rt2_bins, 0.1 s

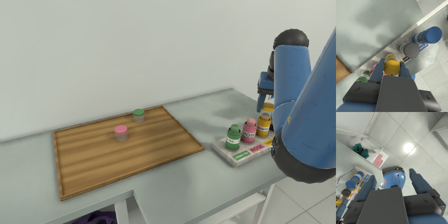R 637 -213 205, 0 0 -100, -17 -99 0, 94. L 538 118 128, 25 -5 -97, -22 -98 0, 41. Base. Camera -103 397 475, 86 6 -51, 8 -100 1

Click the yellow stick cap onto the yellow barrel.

0 128 128 128 128 128 128 0 128 128 124 128 128 128 169 128 128 128
